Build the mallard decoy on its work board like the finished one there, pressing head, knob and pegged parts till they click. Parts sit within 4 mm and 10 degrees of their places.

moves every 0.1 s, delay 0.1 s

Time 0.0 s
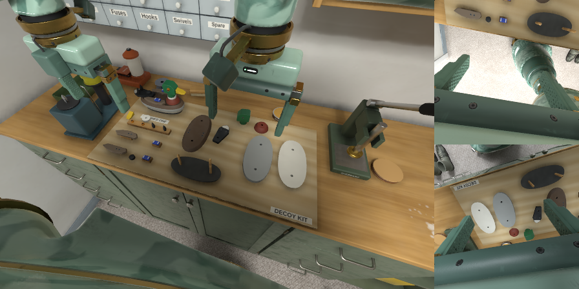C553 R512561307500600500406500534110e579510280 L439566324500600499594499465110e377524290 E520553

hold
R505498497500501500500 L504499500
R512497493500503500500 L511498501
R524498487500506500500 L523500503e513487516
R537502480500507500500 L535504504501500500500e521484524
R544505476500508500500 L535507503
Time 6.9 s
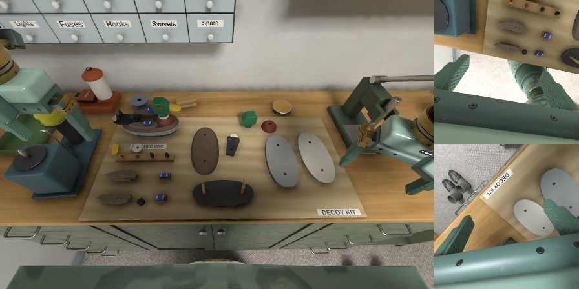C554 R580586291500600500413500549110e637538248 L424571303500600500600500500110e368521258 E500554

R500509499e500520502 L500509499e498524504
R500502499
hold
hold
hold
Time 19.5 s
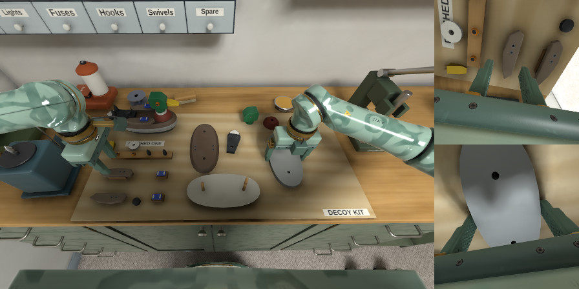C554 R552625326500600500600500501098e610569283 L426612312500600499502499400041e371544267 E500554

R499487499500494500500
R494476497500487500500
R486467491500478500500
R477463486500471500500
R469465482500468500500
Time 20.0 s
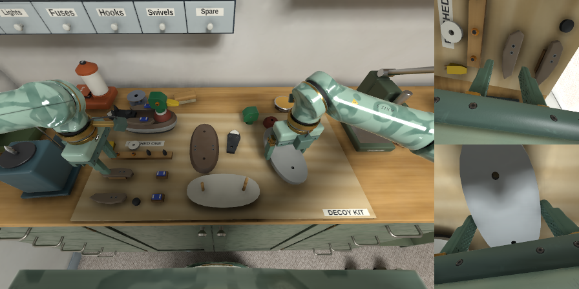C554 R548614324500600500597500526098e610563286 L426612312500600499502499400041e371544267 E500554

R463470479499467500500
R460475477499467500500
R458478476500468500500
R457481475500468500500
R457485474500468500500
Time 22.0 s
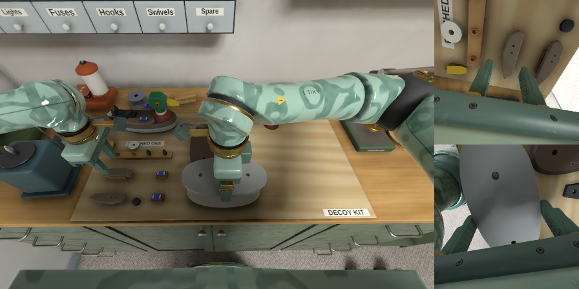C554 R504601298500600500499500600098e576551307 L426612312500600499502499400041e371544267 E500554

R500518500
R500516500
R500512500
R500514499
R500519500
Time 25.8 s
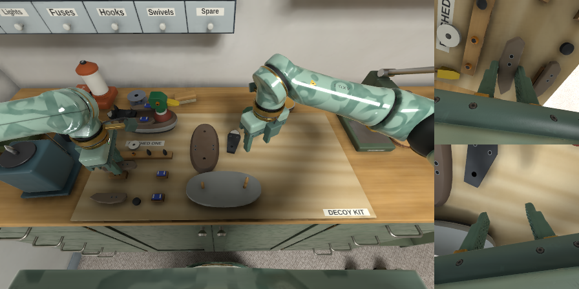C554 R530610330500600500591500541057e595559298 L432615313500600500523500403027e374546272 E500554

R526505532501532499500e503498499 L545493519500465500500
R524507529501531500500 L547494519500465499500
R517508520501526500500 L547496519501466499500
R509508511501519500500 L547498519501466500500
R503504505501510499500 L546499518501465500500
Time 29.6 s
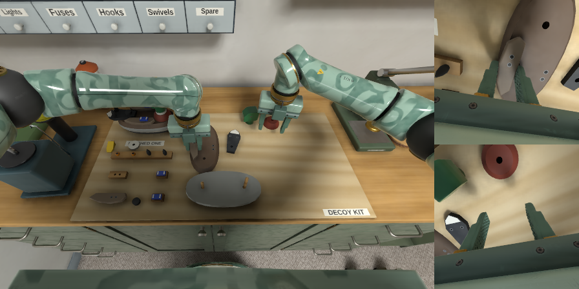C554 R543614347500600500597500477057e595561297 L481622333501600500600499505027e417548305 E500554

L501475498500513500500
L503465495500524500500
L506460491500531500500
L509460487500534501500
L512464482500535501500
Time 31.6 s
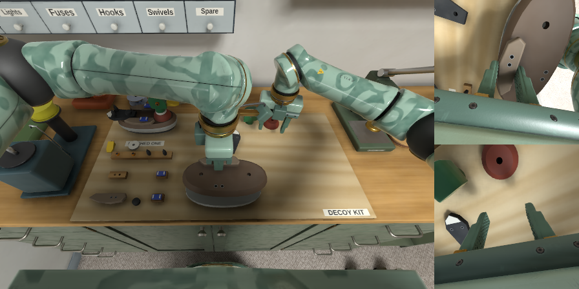C554 R543614347500600500597500477057e595561297 L500596305500600500501500400027e428539308 E500554

L499506500
L500508500e499512499
L500514500e499516499
L499518499
L499516499
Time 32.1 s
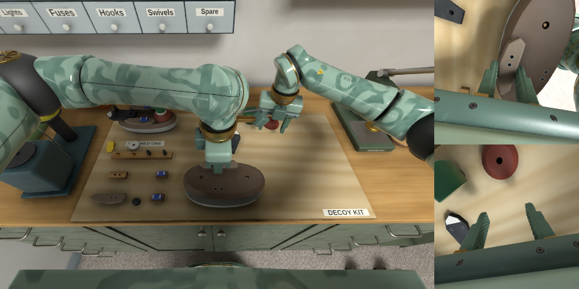C554 R543614347500600500597500477057e595561297 L500602305500600499502499400027e428544307 E500554

L500512499
L500516500
L500521499
L500517499
L500510499
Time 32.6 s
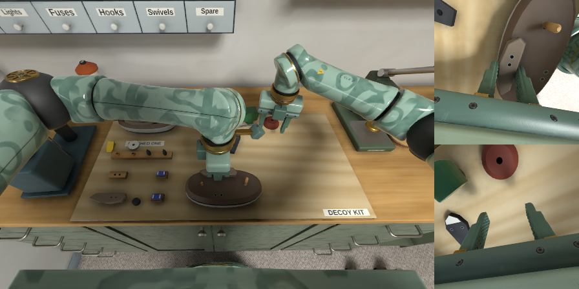C554 R543614347500600500597500477057e595561297 L500611305500600499502499400027e428551306 E500554

hold
L499501500
hold
hold
L500499500
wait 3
R491496504 L500500499500500500510
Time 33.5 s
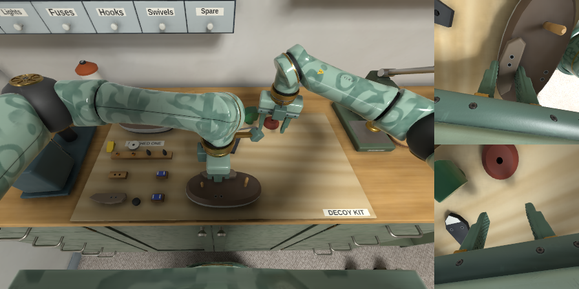C554 R543614347500600500597500477057e595561297 L500612305500600499502499400027e428552306 E500554

R480494510e482490512
R466495516e468489517
R458498520 L499498500
R462502518 L499491500
R473505512 L498484499
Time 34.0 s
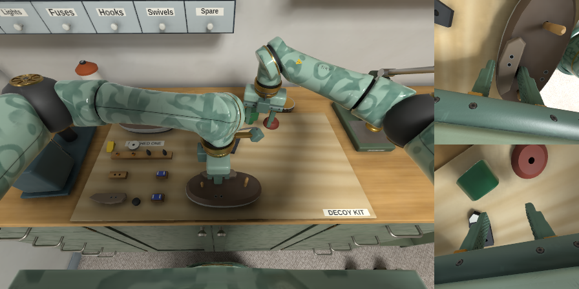C554 R530613354500600500597499477057e582557304 L500612305500600499502499400037e428552306 E500554

R486504506 L493483498
L484485496500500500504
L468489494
L455494491
L450497490
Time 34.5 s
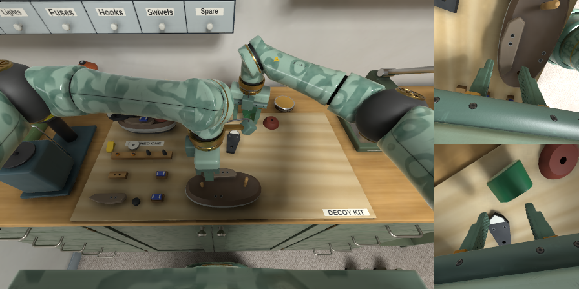C554 R523614357500600500597500477057e573557306 L492605304501600499502499400041e420546305 E500554

L449499490e451503478
L449501490
L449502490
L448502490
L448503490
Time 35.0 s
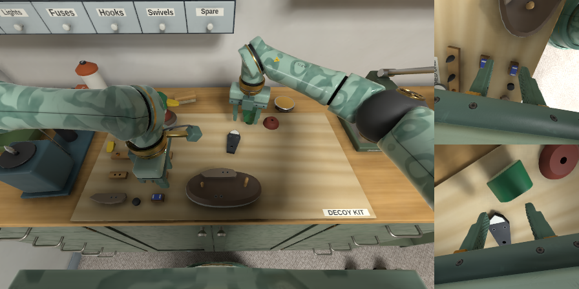C554 R523614357500600500597500477057e573558305 L466605299501600500502500400041e393547293 E500554

L449505489
L449506489500501501500
L449507490
L451508491
L462510492
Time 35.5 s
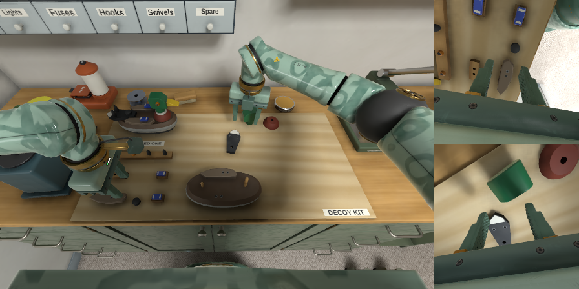C554 R523614357500600500597500477057e574558305 L439607293501600500501500400041e371546267 E500554

L474510495
L487506498500500502500
L496502499
hold
hold
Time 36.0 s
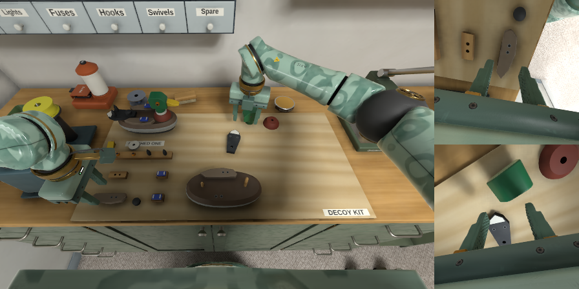C554 R523614357500600500597500477057e574558305 L427611291500600500501500400041e366545255 E500554

hold
hold
L501500500
hold
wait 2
L500511500500499499500
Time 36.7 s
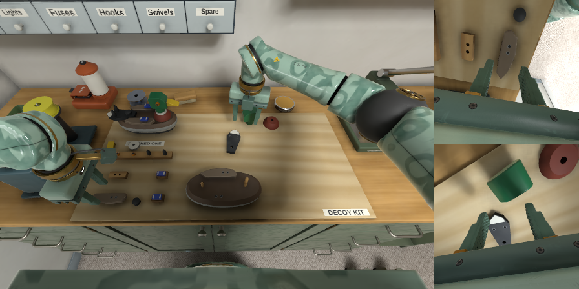C554 R523614357500600500597500477057e573558305 L427611291499600500501500400041e366545255 E500554

L500522499
L500526499
L500523499
L500513499
L500504499
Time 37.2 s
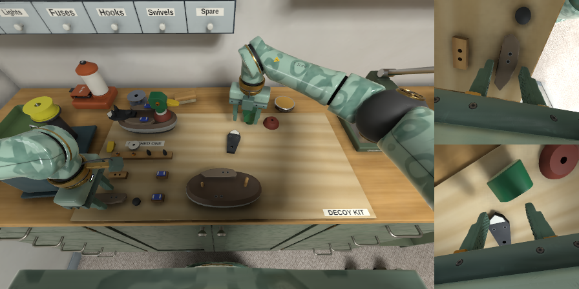C554 R523614357500600500597500477057e574558305 L427621291500600500502500400041e367549256 E500554

L500500500500500500500
hold
hold
L500499500500500500473
hold
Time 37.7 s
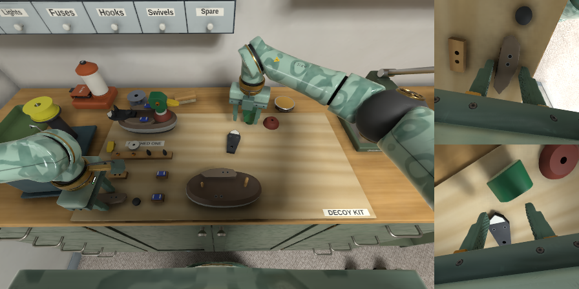C554 R523614357500600500597500477057e573558305 L427622291500600499502499400041e367549256 E500554

hold
hold
L500498499
L500491499
L503484500
L515481499
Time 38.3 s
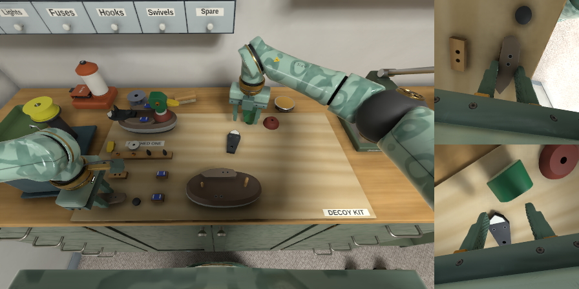C554 R523614357500600500597500477057e574558305 L427621291500600499502499400027e367549255 E500554

L529481499
L541483499
L549485498
L553487498
L554488498
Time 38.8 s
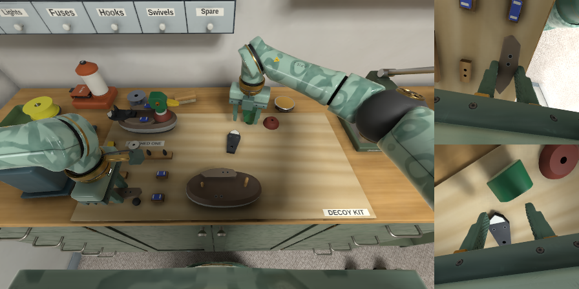C554 R523614357500600500597500477057e573558305 L443612291500600499502499400027e374550271 E500554

L554489498
L554490498
L554491497501501499500
L554492497
L554493497
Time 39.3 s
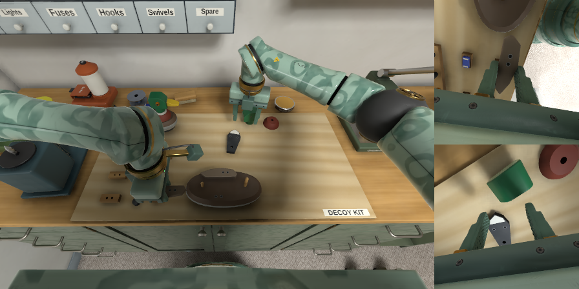C554 R523614357500600500597500477057e573558305 L471606290499600500501500400027e400548297 E500554

L553494497
L550497498
L544501498
L528507499
L511511500
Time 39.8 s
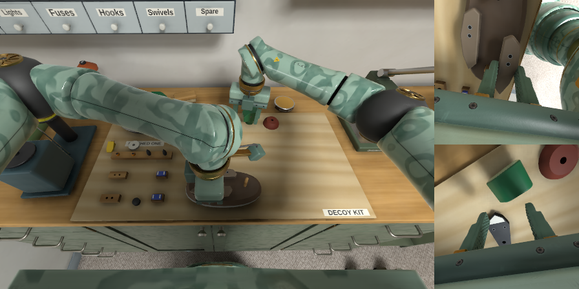C554 R523614357500600500597500477057e573558305 L498604289499600500501500400027e429545307 E500554

L502509500
hold
hold
hold
L498502499
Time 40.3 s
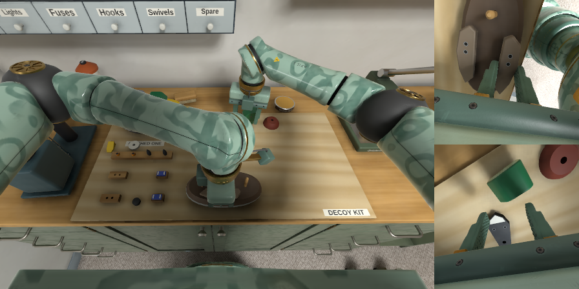C554 R523614357500600500597500477057e573558306 L501608289500600500501500400027e432548307 E500554

L497505499499501500500e496509499
L498507499
L499507500
L500508500
L500509499
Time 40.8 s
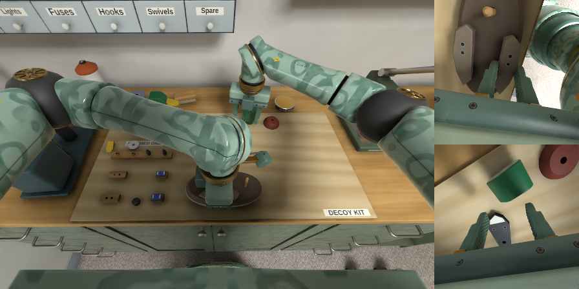C554 R523614357500600500597500477057e574557305 L500610289500600499500499400027e431551307 E500554

L500509499
L499511499
L499511499
hold
hold
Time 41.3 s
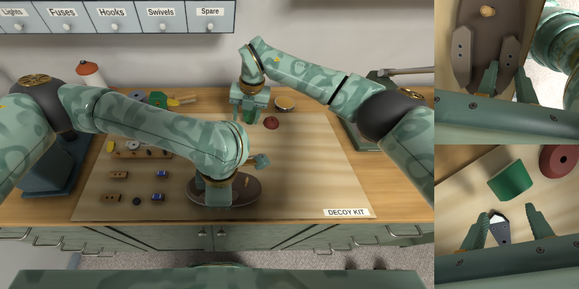C554 R523614357500600500597500477057e574558306 L500612289501600500500500400027e430553307 E500554

hold
L500500500500500500500
hold
hold
hold
hold
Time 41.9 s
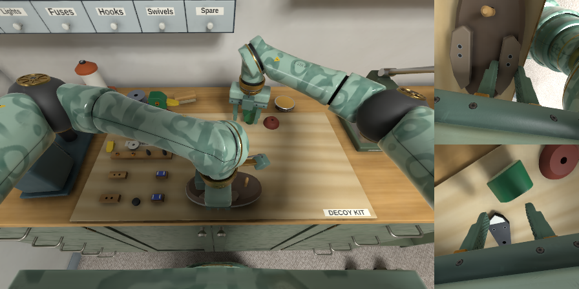C554 R523614357500600500597500477057e574557305 L500612289501600499500499400027e430552306 E500554

hold
hold
hold
L500500499500500500510
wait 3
L500500500500500501500
